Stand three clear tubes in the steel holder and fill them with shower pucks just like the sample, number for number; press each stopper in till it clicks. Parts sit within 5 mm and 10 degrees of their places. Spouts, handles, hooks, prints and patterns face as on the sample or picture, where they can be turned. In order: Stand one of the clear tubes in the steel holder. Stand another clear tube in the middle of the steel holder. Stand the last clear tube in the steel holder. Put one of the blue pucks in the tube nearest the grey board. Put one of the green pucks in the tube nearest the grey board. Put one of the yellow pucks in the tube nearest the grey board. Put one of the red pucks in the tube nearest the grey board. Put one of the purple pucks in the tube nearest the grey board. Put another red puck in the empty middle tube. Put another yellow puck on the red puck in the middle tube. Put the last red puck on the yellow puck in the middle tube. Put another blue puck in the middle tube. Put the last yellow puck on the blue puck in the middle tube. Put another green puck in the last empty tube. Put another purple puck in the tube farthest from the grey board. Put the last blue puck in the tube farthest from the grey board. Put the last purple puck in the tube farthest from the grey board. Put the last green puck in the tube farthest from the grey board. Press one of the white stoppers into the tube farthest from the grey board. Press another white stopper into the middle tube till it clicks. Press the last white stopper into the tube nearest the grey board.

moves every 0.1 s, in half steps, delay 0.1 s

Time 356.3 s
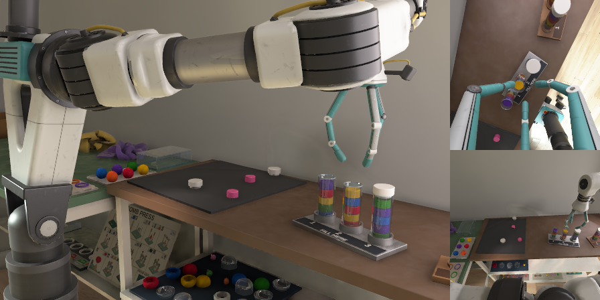C512 R563554481500600500421500439051t500468700i528516699m473516700e531498399

R377530619
R375532618
R375532618e528490604
R375532618
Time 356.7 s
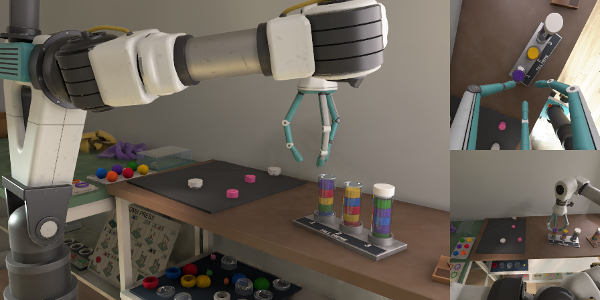C512 R544559500500600500421500439051t500468700i528516699m473516700e536496412

R377532619
R377532619
R377532619
R377532619e499500644
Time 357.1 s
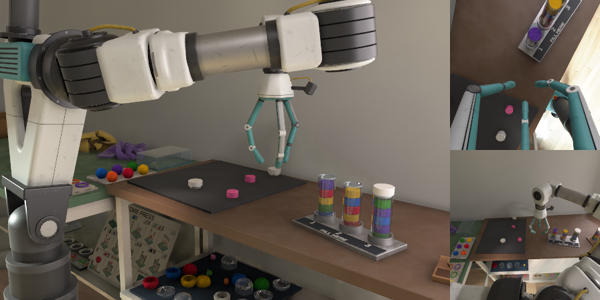C512 R522566522500600499421500439051t500468700i528516699m473516700e540494439

R376532621
R377532619
R377532619
R377532619
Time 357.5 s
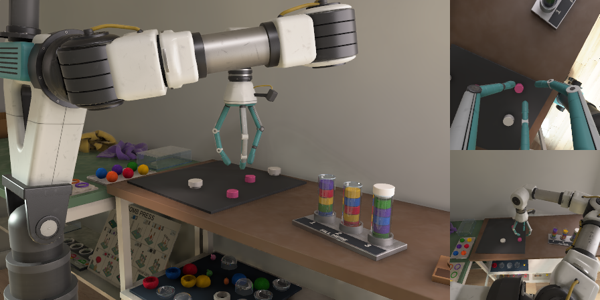C512 R505570539500600499421500439051t500468700i528516699m473516700e539494458

R378532617
R389538606e445516631
R404544589
R435548560
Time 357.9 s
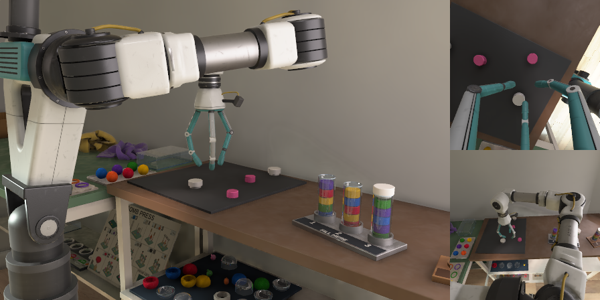C512 R484577560500600499421500439051t500468700i528516699m473516700e529497487

R461546534
R483532515
hold
hold
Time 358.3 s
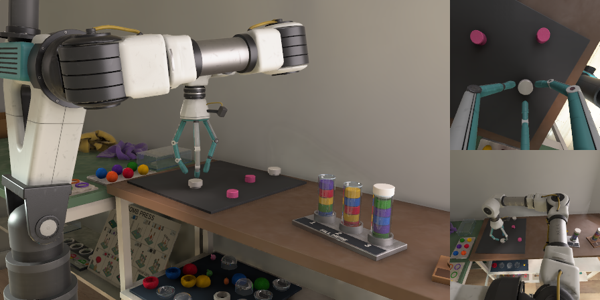C512 R477584566500600500421500439051t500468700i528516699m473516700e526500493

R498498499500500500500
hold
R498498499
hold
hold
R498500499
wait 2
R497512497
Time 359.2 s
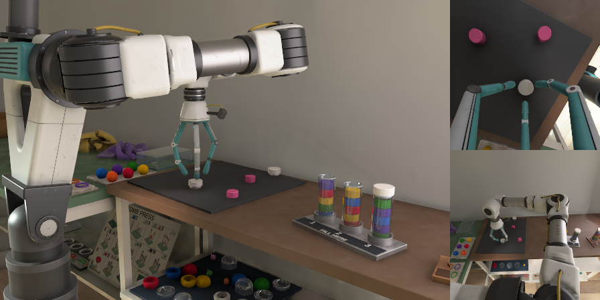C512 R477585566500600500421500439051t500468700i528516699m473516700e526500493

R495524496
R495534496
R494534498t500503500i498499501m502498500
R496526499t500505500i493496501m507496500
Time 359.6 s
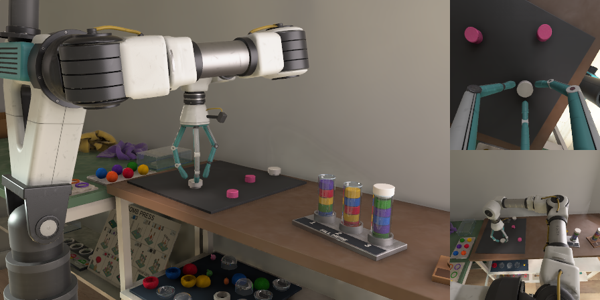C512 R477588566500600500421500439051t500468700i528516699m473516700e526502493

R496516500t500505500i491495500m504497500
Rt500505500i495497500m504498500
Rt500505500i497498500m504498500
Rt500504499i494497498m506497499
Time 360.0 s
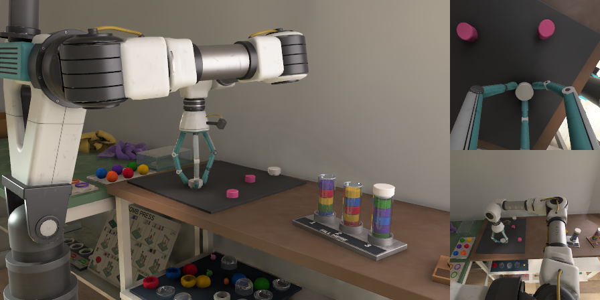C512 R477591566500600500421500439037t500475700i521512700m478513700e526504493

Ri493496498
R498500499m505497498
R498498499m504497498
R498492499
R500482500
R505460493
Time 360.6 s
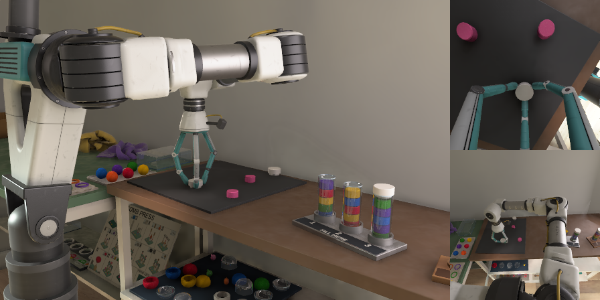C512 R477591565500600500421500439036t500475700i520512700m478512699e526504493

R518438481
R544426455
R573426430
R598438406i495496498m505499499
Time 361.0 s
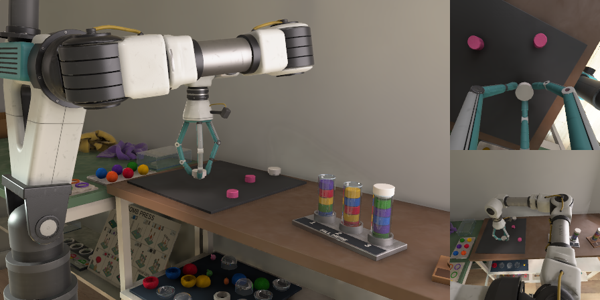C512 R481582562500600500421500439036t500475700i520512700m478512699e528500489

R611450394
R616460387e547486351
R619462386e537488349
R619464386e526492349
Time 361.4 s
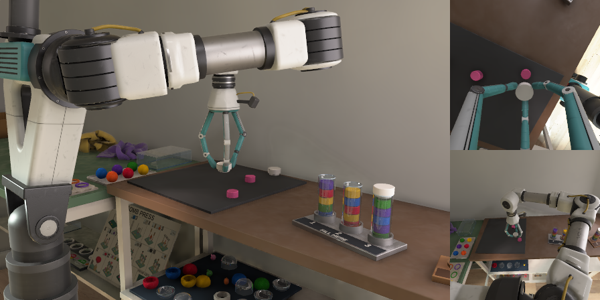C512 R499574545500600501421500439036t500475699i521512699m479513699e537496467

R619464386e516492347
R619464386e506498350
R619464386
R619464386
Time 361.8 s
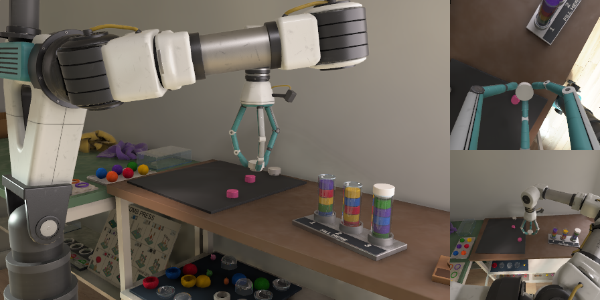C512 R519568526499600501421500439036t500475699i521512699m479513699e541494442

R619464386
R619462386
R619462386t500504499i494497499m504497499
R618464388e473508401
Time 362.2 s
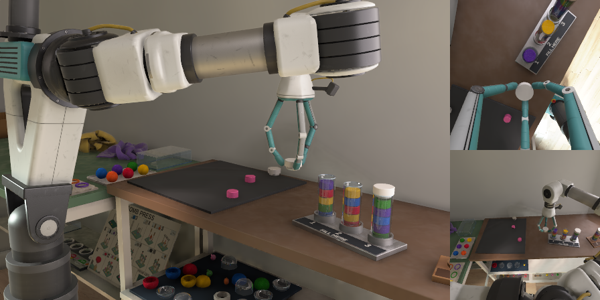C512 R542562505499600500421500439036t500475699i521512699m479512699e537496416

R615468389e472504413
R602478401
R585490416
R558510441
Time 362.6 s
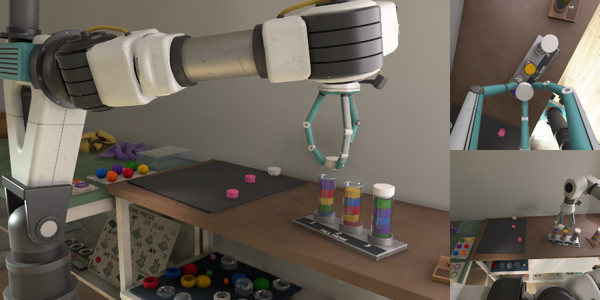C512 R558558490499600501421500439036t500475699i520512700m478512699e534497406

R533522466
R514522486
R504512495499500497500
hold
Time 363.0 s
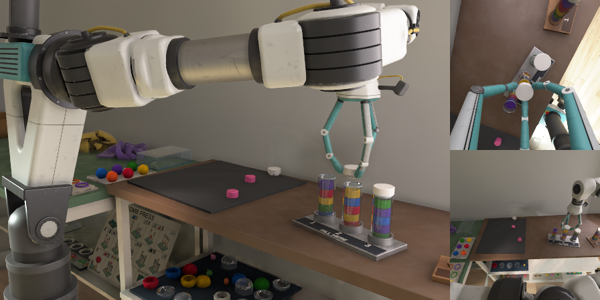C512 R564562484499600500421500439036t500475699i520512700m478512699e532499401

hold
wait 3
R495496502
hold
hold
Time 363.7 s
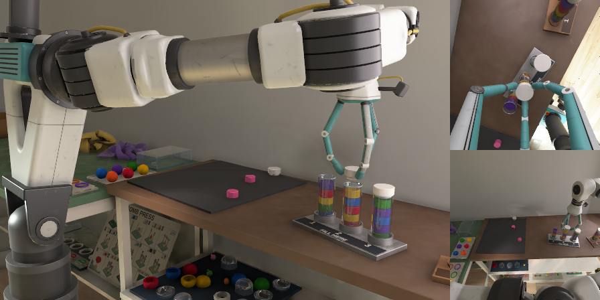C512 R564562484500600500421500439036t500475699i520512700m478512699e532499401

hold
hold
R497504501t500510497i487492495m513494496
R497510501t500519494i476485490m524488492
R497516501t500526490i467480484m533482486
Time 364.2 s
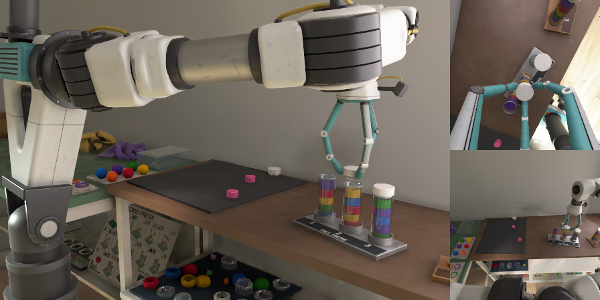C512 R564562484500600500421500439035t500476699i520512699m479512699e532499401

R498518499i467479485m533481486
R498518499i466479484
R496518499t500524492
R496516500
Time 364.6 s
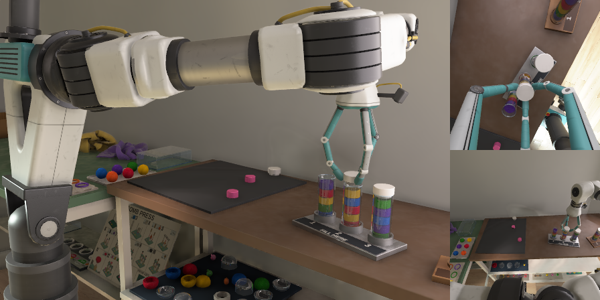C512 R564566484500600500421500439033t500477698i519512699m480512699e532500401

R497514501
R497512501
R497512501t500526492i464477483m534480485
R497516501t500530490i460475480m538477482
